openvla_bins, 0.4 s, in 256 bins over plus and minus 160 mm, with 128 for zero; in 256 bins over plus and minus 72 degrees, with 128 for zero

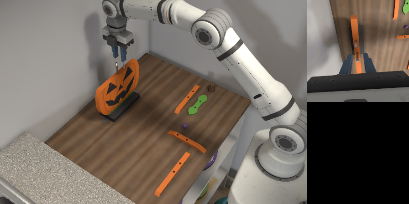R -130 -177 1402, 1 69 73, 82 41 -40, 28. Base. Camera 1168, 0 -68 -73

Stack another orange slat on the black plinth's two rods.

164 184 102 128 128 128 64 128 128 128
